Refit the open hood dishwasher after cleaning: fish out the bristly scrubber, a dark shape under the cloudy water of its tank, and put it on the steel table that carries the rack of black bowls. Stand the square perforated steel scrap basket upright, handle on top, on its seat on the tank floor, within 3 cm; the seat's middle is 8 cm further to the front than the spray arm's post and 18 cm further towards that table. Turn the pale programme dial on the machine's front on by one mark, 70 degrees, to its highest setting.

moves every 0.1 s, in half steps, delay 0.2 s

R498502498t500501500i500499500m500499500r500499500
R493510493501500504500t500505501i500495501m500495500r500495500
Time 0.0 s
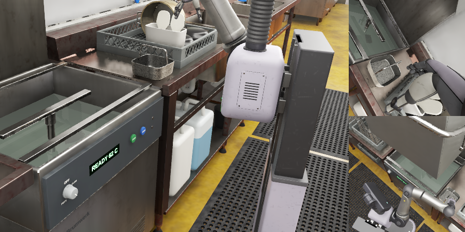C526 R519591659500600500402500519080t513490603i518589604m503590605r489590602e525547586

R483524484499500508500t500504501i500494501
R469544470498500514500t500505501m500495500r500495500
R453566457495502523500t500506501i500497501m500499500
R437584447494502529500t500514502i500494501m500498500
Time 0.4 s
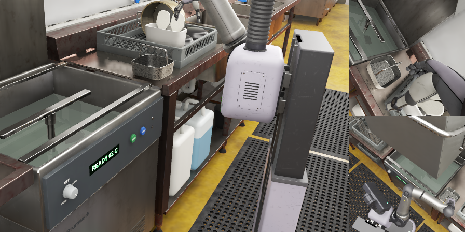C526 R518593658497600500402497519078t513494604i518583605m503585605r490585602e525547585

R428596440493504531500t500504501i500498500
R422602439493504531500t500497499i500502499
R416604442492506529500i500504499
R411604445492508528500t500495499
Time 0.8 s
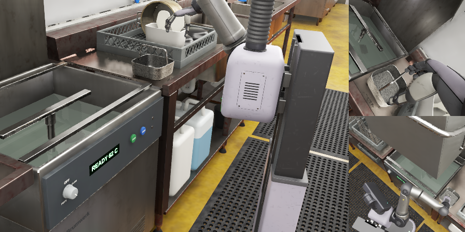C526 R508606649481598496404482520066t513502606i518579606m503583605r490583602e523548581

R407604449491510524500
R404602452491510520500
R400600456491512518500
R395598461490514514500e469534507
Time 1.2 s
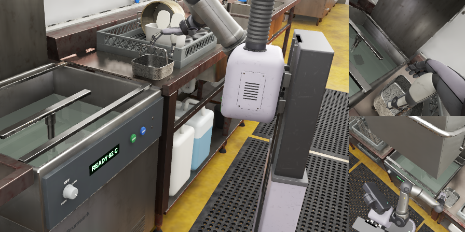C526 R492623640466594493408469525074t512496605i518583605m503583605r490583602e518552578

R390594466489516510500e471536508
R386592471488516504500e476532516
R383590475488518498500e474536516
R382590479486520490500
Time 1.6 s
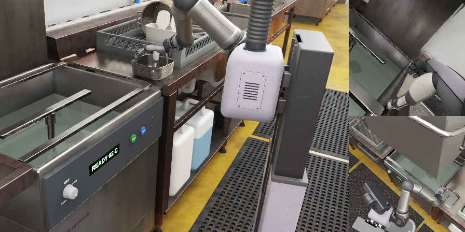C526 R475639634459591490413465534074t513496605i518583605m503583605r490583602e512558578

R380590482483524484500
R386596481485526478500
R395602473484530474500
R411610463485530470500
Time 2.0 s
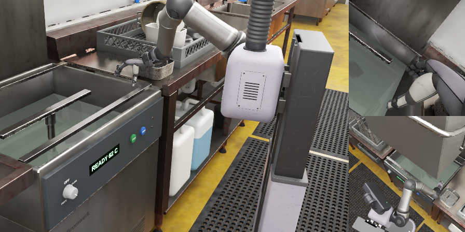C526 R456654631464592487416473547074t513496605i518583605m503583605r490583602e508565580

R429614448487528470500
R440614436492524471500e472572490
R441612428494518475500e474578488
R433600429497514480500
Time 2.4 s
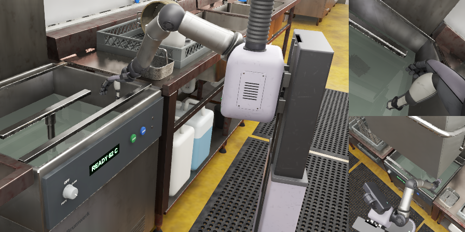C526 R442674623479596483422494563074t513496605i518583605m503583605r490583602e501578580

R424584437
R424566449499506494500
R428550462
R439534473500502498500
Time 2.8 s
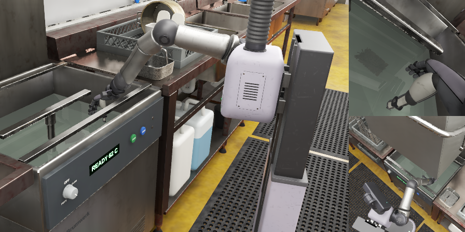C526 R432688613487598483426502567074t513496605i518583605m503583605r490583602e498588580

R453522483
R468514489
hold
hold
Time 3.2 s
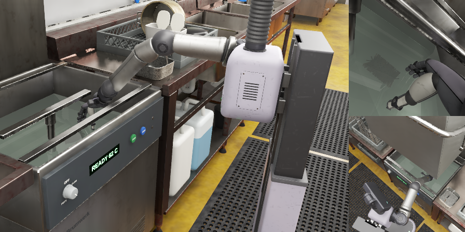C526 R422694608488598483427503568074t513496605i518583605m503583605r490583602e497599585

hold
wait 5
R499502496
hold
hold
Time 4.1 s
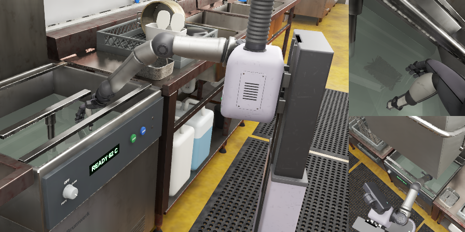C526 R421694608488598483427503568074t513496605i518583605m503583605r490583602e497601587

hold
R487512496
R472522492498498500500
R462532488
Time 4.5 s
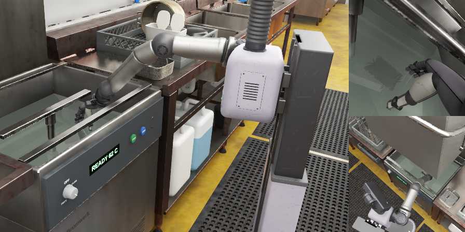C526 R421694607488598483427503568074t513496605i518583605m503583605r490583602e497601587

R459534486498496500500
R467530485
R478522487498498500500
R489514492
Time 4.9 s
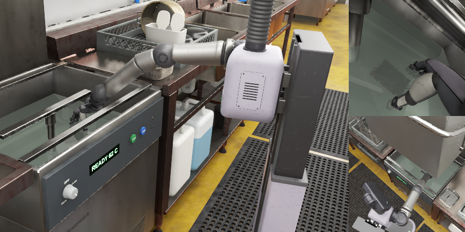C526 R415699605488598482425504567074t513496605i518583605m503583605r490583602e498611590

hold
hold
hold
hold
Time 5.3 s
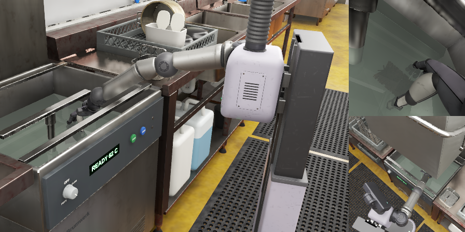C526 R413701604488597481425504566074t513496605i518583605m503583605r490583602e500620590

Rt500504500i500495500m500496500r500496500
R500504498t500512500i500488500m500488500r500488500
Ri500488500m500488500r500488500
Rt500510500i500488500m500488500r500488500
Rt500511500i500488500m500488500r500488500
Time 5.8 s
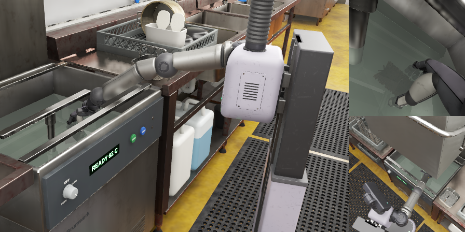C526 R413701604488597481425504566059t513503605i518574605m503575605r490576602e500620590

Rt500511500i500488500m500488500r500488500
Rt500498500i500501500m500498500r500495500
Rt500506499i500498499r500499500
Rt500515498i500495499m500500499r500499499
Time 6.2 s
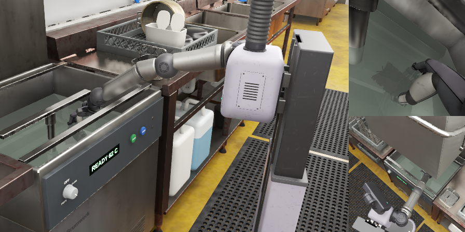C526 R413702604488597481425504566042t513509605i518564606m503564606r489563603e500621590

Rt500520497i500491499m500498499
Ri500491499m500496499
Rt500519497i500488498m500493499
R505494495
R513480494
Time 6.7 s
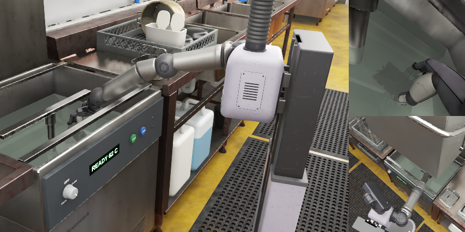C526 R413702604488597481425504566042t513511604i518565605m503565605r489564602e500621590

R534468499500496498500
R562462511497494494500
R587456529495490493500
R604448545494486489500
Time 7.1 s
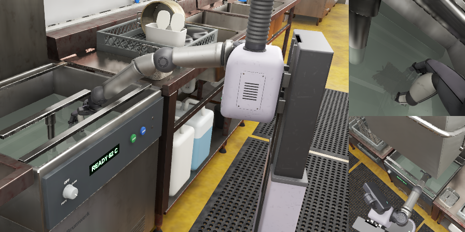C526 R414699603488597481425504566041t513511604i518565605m503565606r489564602e499613590

R607438555492482487500
R602426557492480487500
R586412558493476491500
R565398557495472495500
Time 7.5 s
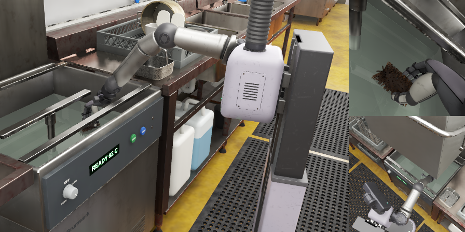C526 R429691610495597478421509560041t513510604i518565605m503565606r489564602e500592595

R543388558498470498500
R523380561500470500500e620478625
R510376565503472504500e609498605
R503378570505472505500
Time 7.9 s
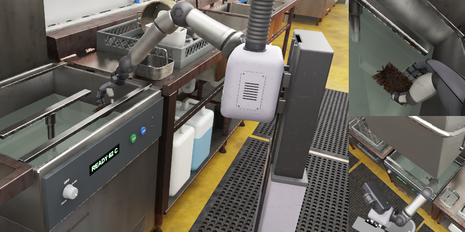C526 R441675620502597475414514549041t513510604i518565605m503564606r489564602e514578616

R502384579505474507500
R503390589503474508500
R511402597503476508500
R520416608503478508500
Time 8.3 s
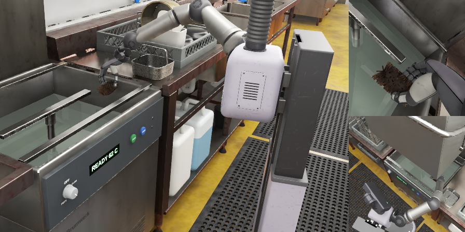C526 R442655632503597477407511535041t513510604i518565605m503564606r489564602e530578631

R529430615503480506500
R536444620503482506500
R543460623503484506500
R547474622505486503500
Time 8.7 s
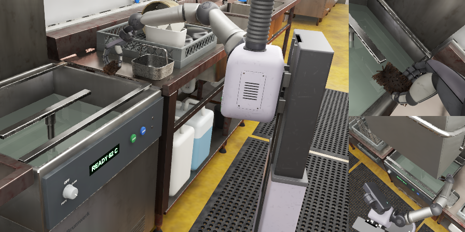C526 R445640649502598479403507523041t513510604i518565605m503564606r489564602e538582637

R545496612505486503500
R540522593
R530544566502492502500
R518556538
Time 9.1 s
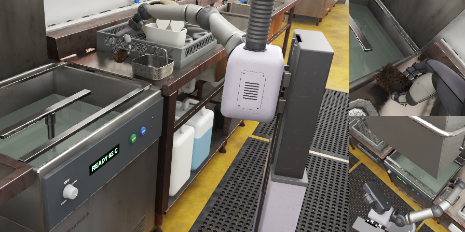C526 R452635670501598480401504515041t513510604i518565605m503564606r489564602e537587638

R509554517
R503544506
R502530502
hold
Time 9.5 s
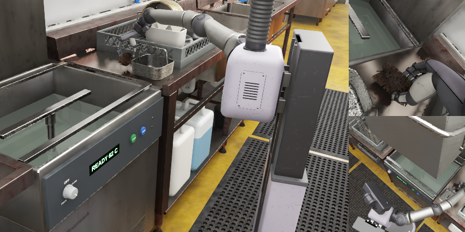C526 R455642679501598481401503511041t513510604i518565605m503565606r489564602e533594638

hold
hold
hold
Rt499519497i499488498m501494498r501498500
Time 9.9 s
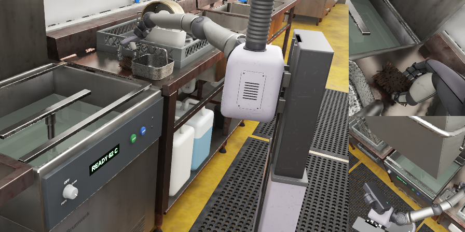C526 R455646679501598481401503511041t513510604i518565605m503564606r489564602e533596638

Rt499514499i499491499m501495499
R499502496t500505500i500497500m500498500r500499500
Rt501500500i500501500m499501500r499501500
R499504496t501499500i500503500m499502500r499502500
Rt500497500i500504500m500504500r500504500
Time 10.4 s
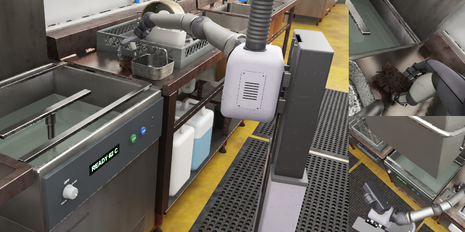C526 R455646679501598481401503511042t512509605i518564606m504565606r490564602e533596638

Rt500496500i500504500m500505500r500505500
Rt500492500i500510500m500511500r500511500
Rt500495500m500509500
hold
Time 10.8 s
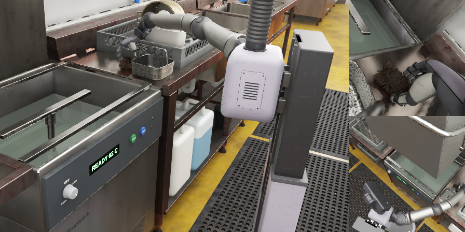C526 R455646679501598481401503511049t513507605i518569606m503568606r489568602e533596638

R502492498502500500500
R504474497506500501500
R506456499514500502500
R510444502527500502500
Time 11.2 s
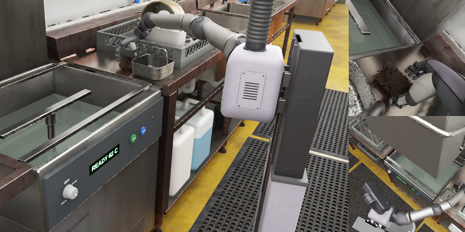C526 R455646679501598481401503511062t513502605i518577606m503577606r489577602e533596638

R514444500537498503500e564456521
R518446499543494504500
R522452497545490505500
R523454494546486507500
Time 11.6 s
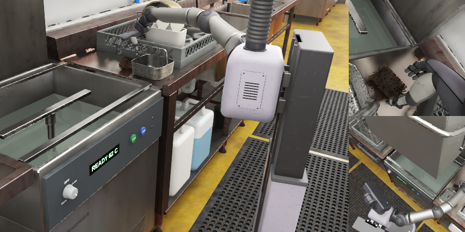C526 R457638680500600493401501511063t513502605i518577606m503577606r489577602e540589640

R527458490544480508500
R532462487541474506500
R536464482537468505500
R537466478529462504500
